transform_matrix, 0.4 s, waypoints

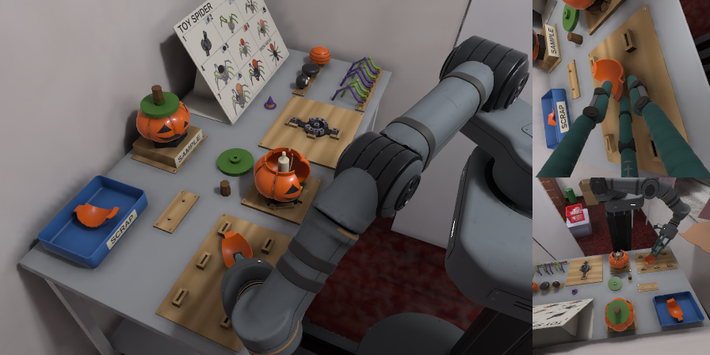R 487 198 42, 45 -56 -69, -89 -38 -27, 30. Base. Camera 257 576 757, 29 -63 -72, -91 -42 0
matrix: 0.113 -0.887 0.448 0.487 -0.734 -0.378 -0.564 0.198 0.669 -0.265 -0.694 0.042; gripper: 0.030
base: 0.000 0.000 0.000

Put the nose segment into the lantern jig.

matrix: 0.112 -0.886 0.449 0.487 -0.736 -0.378 -0.562 0.198 0.668 -0.267 -0.694 0.041; gripper: 0.000
